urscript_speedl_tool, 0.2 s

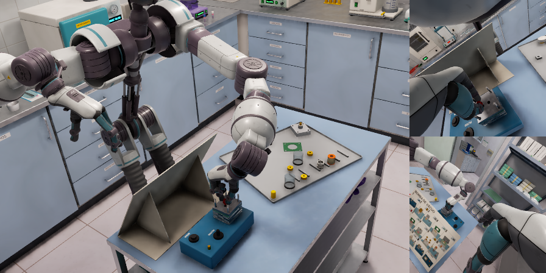R -363 611 1002, 0 100 1, 93 0 -37, 119, tips 21 -14 152, 30 130 154, 6 130 155. L -12 928 1087, -1 100 1, 79 2 -61, 0, tips 21 -45 153, 24 -72 155, 9 -55 81. Base. Camera 1075, -5 53 85, 100 8 0

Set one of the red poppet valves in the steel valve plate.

speedl(in_tool([0.000, 0.000, 0.000, 0.00, 0.00, 0.00]), a=5) # right
rq_move(0) # right
set_thumb([0.000, 0.000, 0.000]) # right
set_index([0.000, 0.000, 0.000]) # right
set_middle([0.000, 0.000, 0.000]) # right
speedl(in_tool([0.000, 0.000, 0.011, 0.00, 0.00, 0.00]), a=5) # left
rq_move(255) # left
set_thumb([0.000, 0.000, 0.000]) # left
set_index([0.000, 0.000, 0.000]) # left
set_middle([0.000, 0.000, 0.000]) # left
set_base([0.000, 0.000, 0.00])
